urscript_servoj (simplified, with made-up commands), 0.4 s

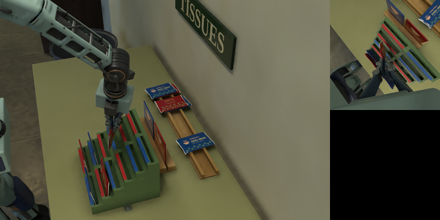R joints 52 26 40 118 1 48 -77, 411 -45 200, -5 32 -95, 88 -44 -19, 2. Torso joints 431. Base. Camera 274 -968 971, 25 75 -61, 95 -32 -1
servoj([0.9147, 0.4593, 0.6932, 2.0633, 0.0220, 0.8464, -1.3502])
rq_move(250)
set_torso([0.431])
set_base([0.000, 0.000, 0.0000])

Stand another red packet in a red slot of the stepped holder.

servoj([0.8879, 0.4111, 0.7750, 2.1773, -0.0854, 0.7338, -1.4491])
rq_move(248)
set_base([0.000, 0.000, -0.0001])
